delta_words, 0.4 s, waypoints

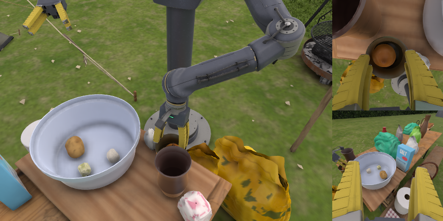R -428 389 794, 9 28 -96, -99 10 -7, 110. L 5 688 508, -11 96 -25, -91 0 42, 76. Camera 796, -1 71 70, 100 1 0

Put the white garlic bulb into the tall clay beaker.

L left 21 up 88 away 2 cw 5 tipleft 1 close 1
